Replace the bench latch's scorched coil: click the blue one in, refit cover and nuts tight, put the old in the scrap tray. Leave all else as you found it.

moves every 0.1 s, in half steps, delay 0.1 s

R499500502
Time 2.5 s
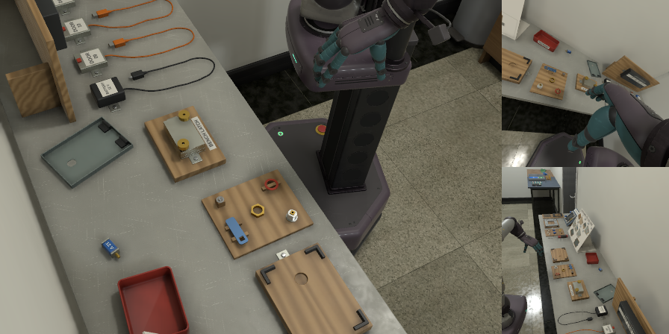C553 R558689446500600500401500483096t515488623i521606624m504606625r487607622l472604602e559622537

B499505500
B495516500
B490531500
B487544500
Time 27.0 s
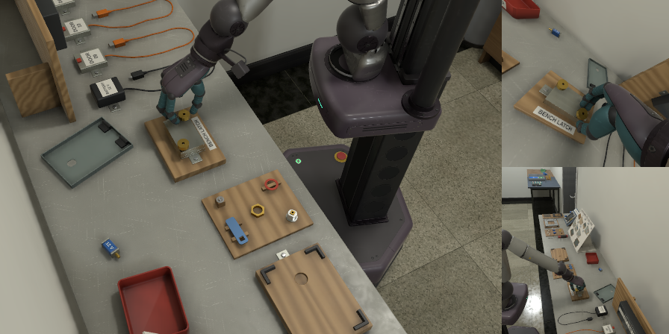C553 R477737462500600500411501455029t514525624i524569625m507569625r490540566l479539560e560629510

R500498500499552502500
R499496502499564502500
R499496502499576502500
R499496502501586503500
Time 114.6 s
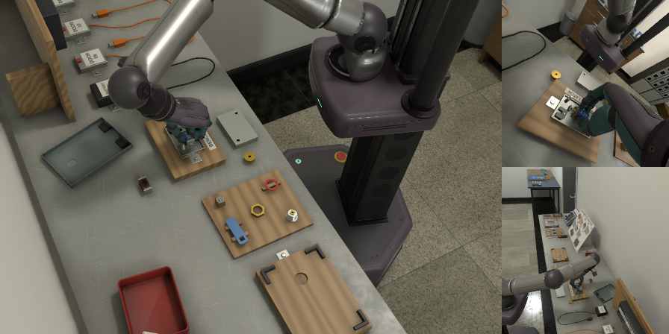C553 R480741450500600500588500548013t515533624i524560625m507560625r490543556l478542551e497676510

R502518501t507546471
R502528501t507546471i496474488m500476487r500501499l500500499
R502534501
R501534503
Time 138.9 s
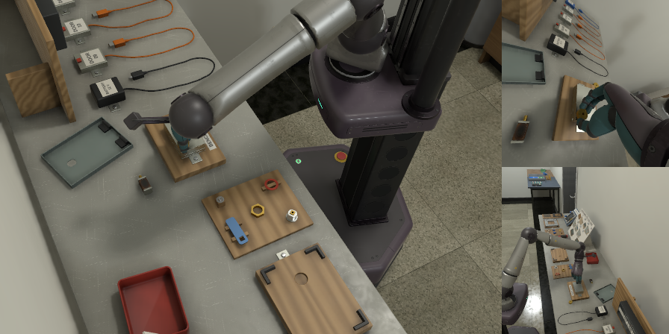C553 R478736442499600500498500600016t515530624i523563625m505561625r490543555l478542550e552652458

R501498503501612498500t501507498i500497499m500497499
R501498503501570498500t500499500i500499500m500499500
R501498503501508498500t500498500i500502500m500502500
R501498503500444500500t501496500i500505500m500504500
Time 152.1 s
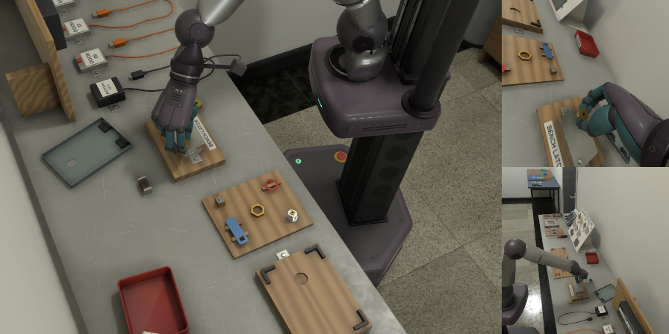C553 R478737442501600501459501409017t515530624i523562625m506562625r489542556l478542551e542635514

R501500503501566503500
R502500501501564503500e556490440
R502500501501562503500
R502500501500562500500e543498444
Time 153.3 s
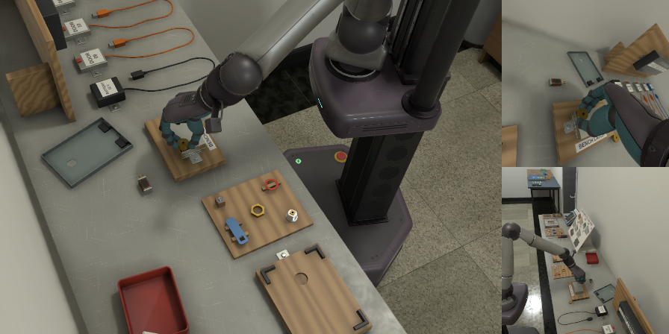C553 R478737441501600499404501528017t515530624i523562625m506562625r489542556l478542551e566635479

R501498503504636500500
R501498503503636499500
R501498503503636499500
R503500503503636499500
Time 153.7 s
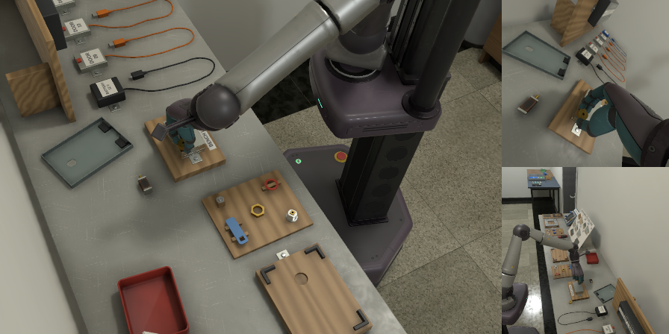C553 R478736441500600499454501589017t515530624i523562625m506562625r489542556l478542551e561646462

R503500503503636499500
R503498503501636498500
R504498501501620496500t501509498i500497499m500496499e424560481
R504498501501578496500t500501500i500499500m500499500
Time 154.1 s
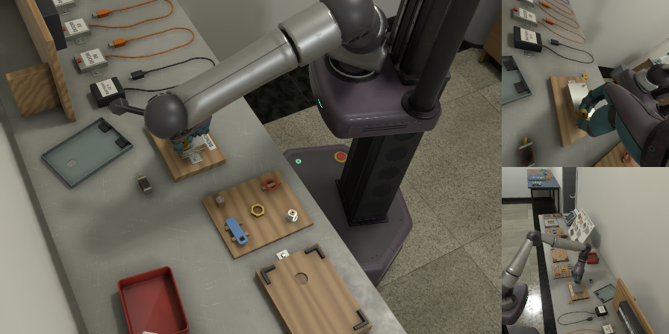C553 R478737442498600500534501594017t515530624i523562625m506562625r489542556l478542551e548659452

R504498501501522498500t500498500i500502500m500502500
R504500501499454497500t501496500i500504500m500504500
R502500501498402499500t501495500i500507500m500506500r500499501l500499501
R502498501500374500500t500495500r501497503l500500503
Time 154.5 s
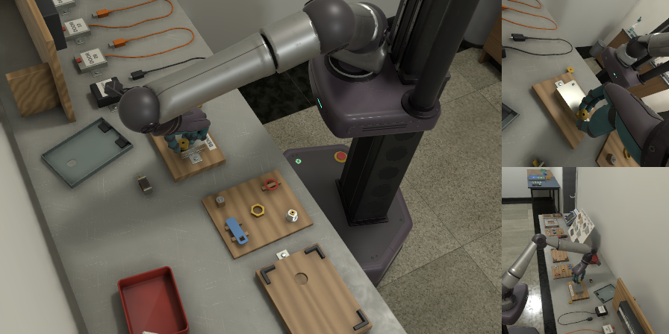C553 R478737442500600500555500583021t515527625i523564625m506564625r489542556l478542551e543662451

R502496501502364501500t500498500r500499506l501498505
R501496503502362501500r500499505l501499503
R502496501502360501500l501498505
R502496501502360501500r500500502
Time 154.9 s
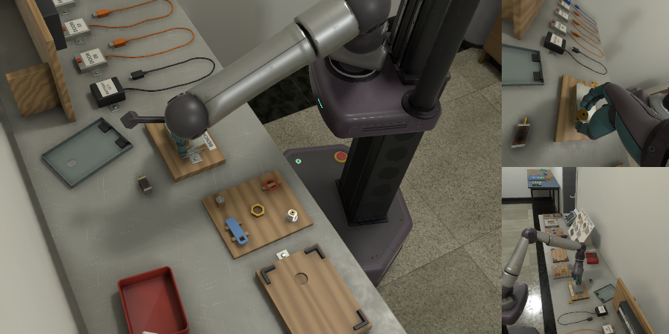C553 R478737442500600499482501598030t515524625i523569625m506569626r490540561l478540555e557652456

R504496501502360501500r500500502
R504498501502362501500r500500502l500500502
R504498501499364502500r500500502
R504498500499372502500r500500502
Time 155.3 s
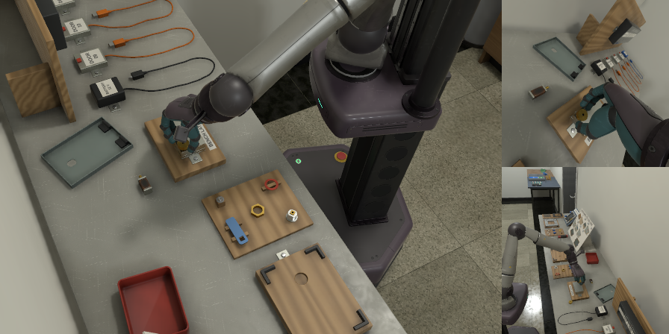C553 R478737442501600500415501553030t515524625i523569625m506569626r490540564l478539559e566639471

R504498501499380502500
R504498501499398502500
R501496503499416502500
R499496502499430502500
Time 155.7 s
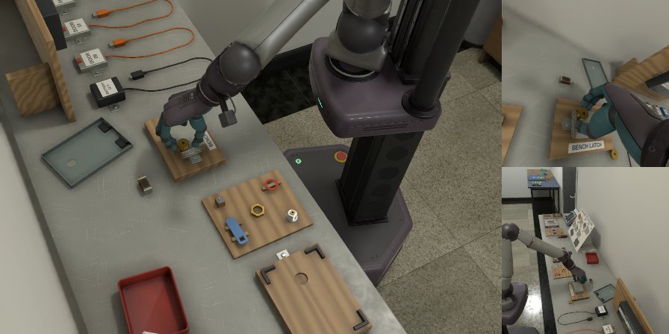C553 R479737442501600500401501484030t515524625i523569625m506569626r490540566l478539560e564632489

R499496502499436502500e462496560
R499496502499438502500
R499496502499438502500e457504556
R499496504497438501500
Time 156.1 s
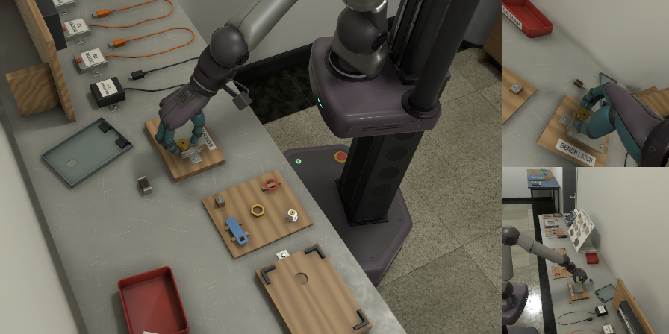C553 R479737441501600501416501446030t515524625i523569625m506569626r490540566l478539560e557631499

R501498503498438499500e450508551
R501498503498432499500
R502498501498412499500
R499496502497390501500
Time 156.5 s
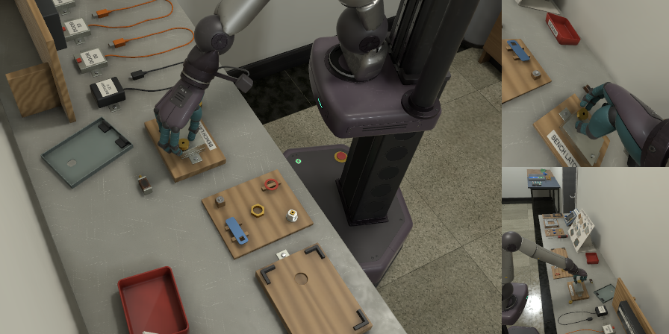C553 R479737442501600501441501419030t515524625i523569625m506569626r490540566l478539560e548632508

R499496502497374501500
R501496503497366501500
R500498504498362499500
R500500504500362500500
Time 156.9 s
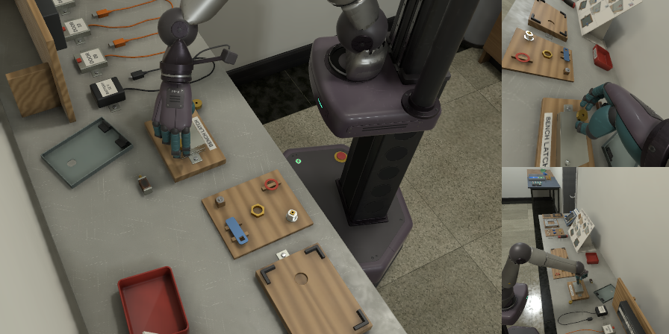C553 R478736441500600500507500400030t515524625i523569625m506569626r490540566l478539560e531640518

R500502506500362500500e399584463
R500502504503364499500
R502502505503364499500
R501502503503362499500t500506500i500495500m500495500
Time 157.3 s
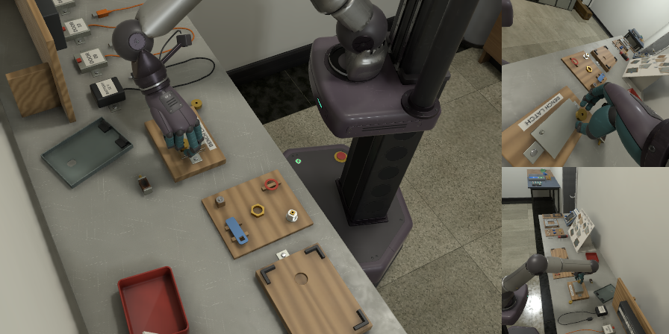C553 R478736441500600499578500438030t515524625i523569625m506569626r490540566l478539560e513654514

R501502503502362501500
R501502503504370501500t500506500i500495500m500495500
R502500501504408501500t500501500i500499500m500499500
Rt500505498i500498499m500498499l501500499
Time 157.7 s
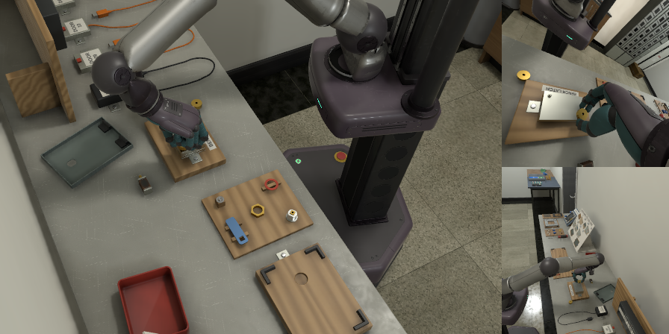C553 R478736442500600498599500514021t515529625i523565625m506564626r490540566l478539560e505665501

R504500501t500511497i500496499m500496498r500500497l501500497
Rt501515495i499494498m500494497
Rr500500497
Rt501515496i499494499r500500497l501500497
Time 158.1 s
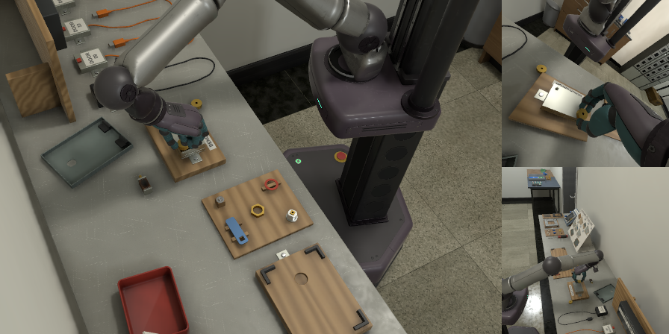C553 R478736441501600499594500534018t516530624i524563625m506562624r490540563l479539557e505666497

R503500503502524501500t501514496m500496499
R503500503502568501500r500500497
R503500503502608501500r500501497l500500498
R503498503500628500500i499495498l500500498
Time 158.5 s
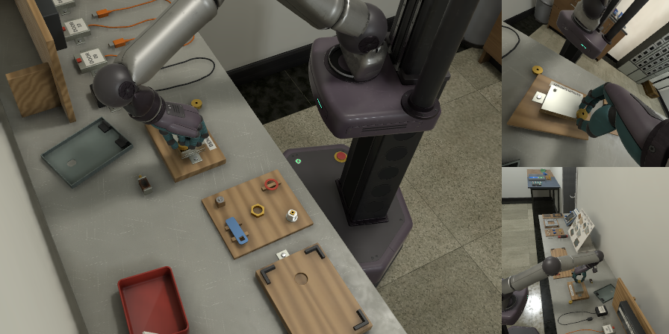C553 R478737441500600500598500521017t515530624i523562625m506562624r490540560l479539555e505665499

R504498501500636500500
R504500501500638500500r500501498l500501498
R504498501500640500500
R504498501500640500500
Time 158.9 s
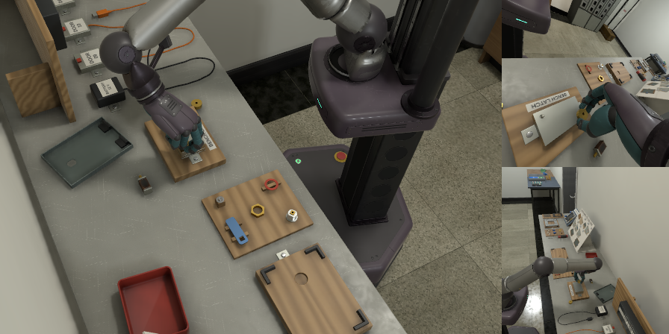C553 R478737442500600500584500446017t515530624i523562625m506562625r490541558l479540553e511656512

R502498501498640499500t503515496r499501499l500501499
R502500501498638499500
R502500501500636500500
R502500501499632502500r500502499l500501500
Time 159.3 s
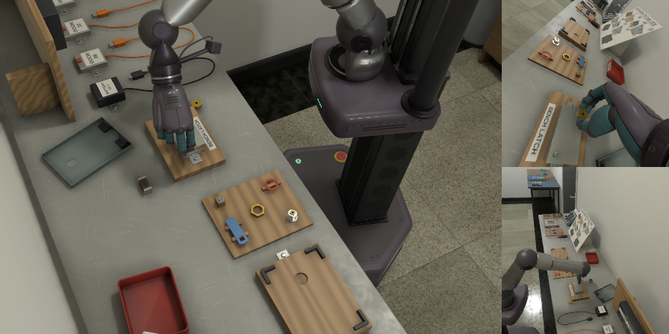C553 R478737442501600500518500402017t515530624i523562625m506562625r490542556l478541551e528642519

R502500501501622503500
R501500503499602502500
R501498503499582502500
R501500503499570502500
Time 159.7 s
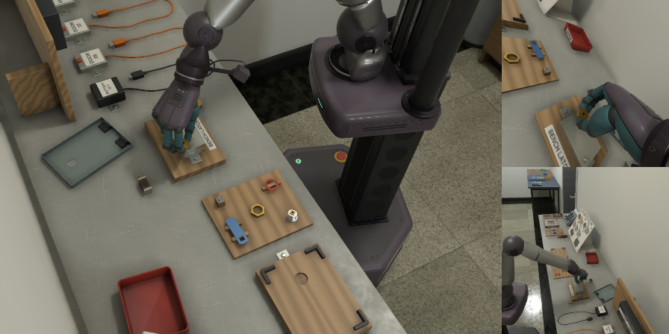C553 R478737442501600501448501414017t515530624i523562625m506562625r490543556l478542551e546633511

R502500501499566502500e557490441
R502498501499564502500
R502498501499564502500e548498443
R502498501499564502500
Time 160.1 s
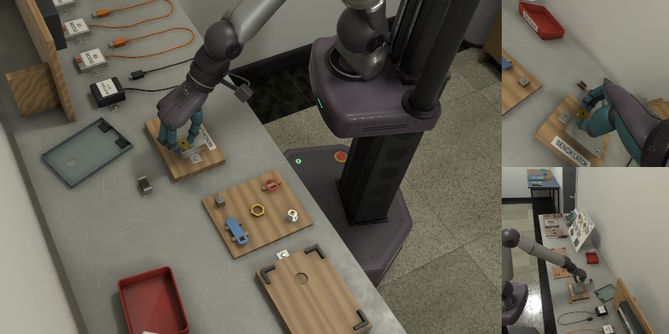C553 R478737442501600500419501442017t515530624i523563625m506562625r490543556l478542551e556631501

R500498500499564502500
R500500500502574501500e536510435
R499498502501590503500t504514496m500494498
R499498502501608503500
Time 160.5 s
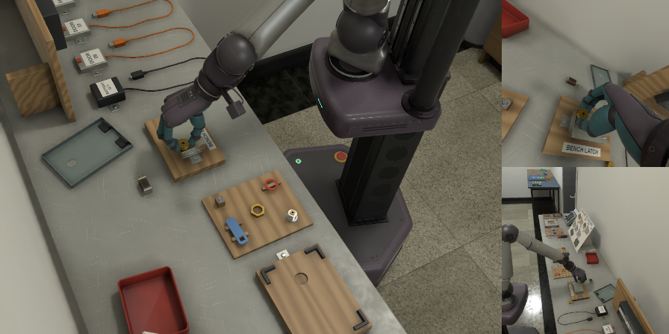C553 R479737442501600500403501477017t515531624i523563625m506563625r490543556l478542551e563632491

R499498502501622503500
R499498502501632503500
R499498502501636503500
R499498502501638503500
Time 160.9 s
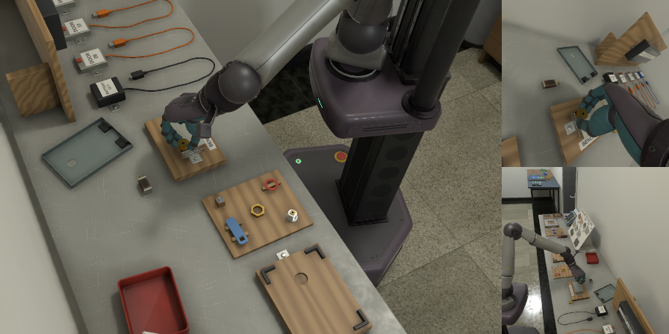C553 R478737442501600500410501544017t516530624i523563625m506562625r490543556l478542551e566637475

R499498502502638501500
R499498502500638500500
R499498502500638500500
R501498503500638500500
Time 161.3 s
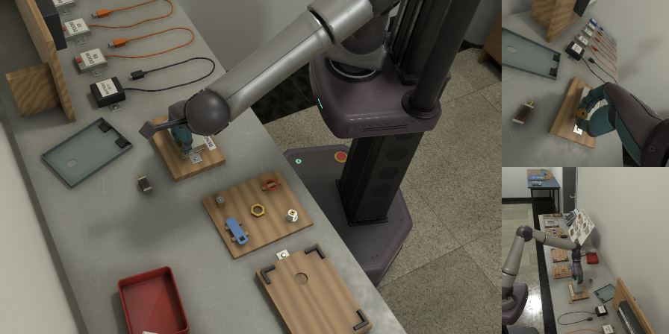C553 R478737441500600500471500596017t517530624i523563625m506562625r490543556l478542551e559650458

R501500503502638501500
R501498503503624499500t501509498i500496499m500497499
R500498504501584498500t500502500i500499500m500499500
R500498504500530500500t500498500i500501500m500502500
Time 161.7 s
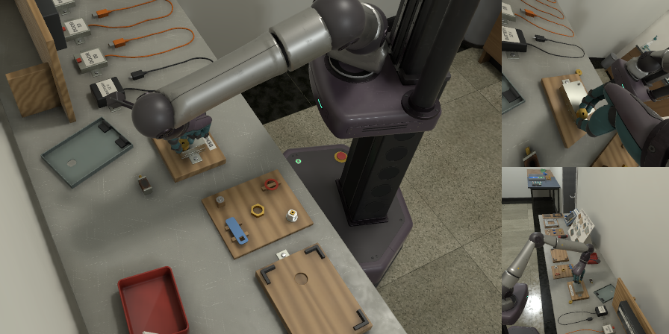C553 R478737441500600500549500587017t517530624i523563625m506562625r490543556l478542551e544662452

R503498503500462500500t501497500i500504500m500504500
R501500503499408502500t501496500i500505500m500505500
R502498501500376500500i500503500
R501496503500366500500i500502500r500498502l500499502
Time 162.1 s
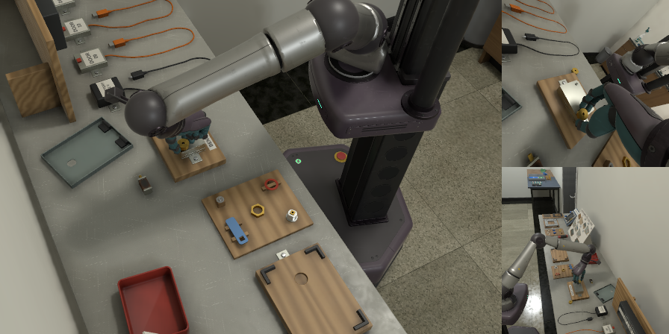C553 R478737442500600500542500591024t517527625i524566625m506566625r490543556l478542551e546661452

R501496503502362501500t499499500m500502500r500499504
R501496503501362503500i500501500r500498507l501498505
R502496501499362502500l501499503
R502496501499362502500i500501500r500500504l501498504
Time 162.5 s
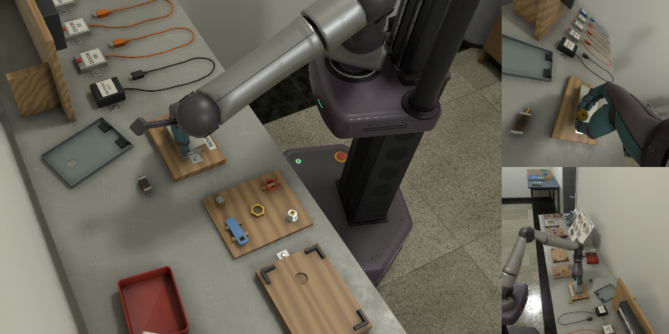C553 R478737442500600500464500593029t516525625i524568625m506569625r490542560l478541553e560649459

R502498501499362502500r500500502l501499503
R504498500499364502500r500500502
R504498500499370502500l500500502
R504498500499378502500r500500501
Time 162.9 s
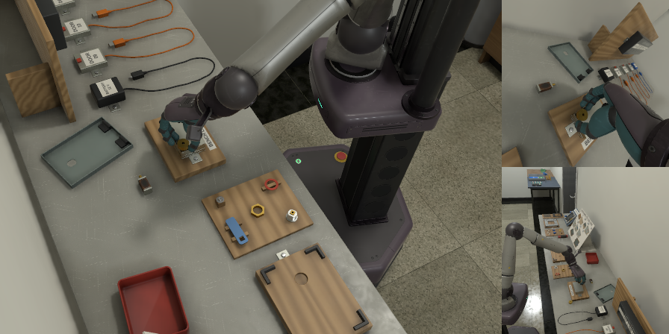C553 R478737442501600500407501537029t516525625i524569625m506569625r490541564l479539558e566637476

R504498501499396502500r500499501
R501496503499416502500
R501496503497430501500r500499501
R500496504497436501500
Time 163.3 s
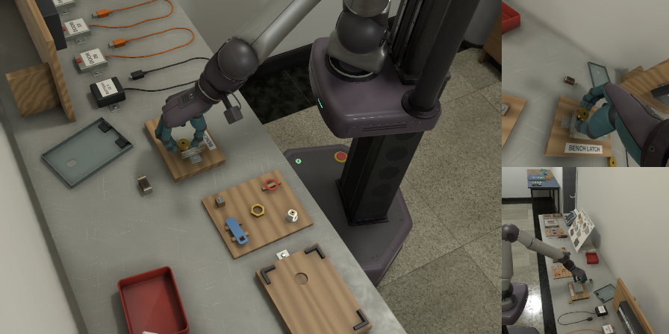C553 R479737441501600501404501473029t516525625i524569625m506569625r490540565l478539559e562632491

R499496504497438501500t499499499e458498559
R499496504497438501500
R499496502497438501500t499500500e454506553
R499496502499438502500
